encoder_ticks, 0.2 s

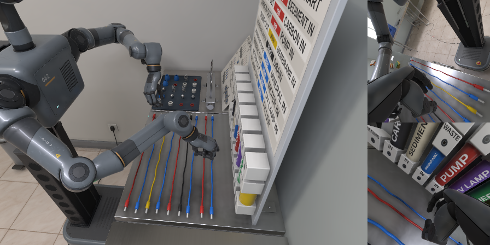R joints 46 30 -54 86 23 -70 59, 666 -65 72, -1 -1 -100, 100 1 -1, 7, tips 18 29 107, 25 62 107, 6 44 74, -13 40 66. L joints 25 76 -27 137 91 -69 -63, 437 172 166, 37 8 -92, 38 90 23, 29, tips 17 -24 123, 26 -69 125, 6 -69 125, -15 -70 121. Torso joints 769. Base. Camera 667 -664 791, -10 74 -67, 99 11 -3
2568,2384,1434,3027,2308,1246,2717,7,18,29,107,25,62,107,6,44,74,-13,40,66,2330,2917,1735,3611,3084,1262,1337,29,17,-24,123,26,-69,125,6,-69,125,-15,-70,121,769,0,0,2048

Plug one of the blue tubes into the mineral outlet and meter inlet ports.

2585,2350,1422,2956,2305,1288,2712,9,18,28,108,25,65,109,6,44,75,-13,40,66,2364,2902,1709,3603,3123,1189,1177,29,17,-23,124,26,-69,125,6,-69,125,-15,-70,121,769,0,0,2048
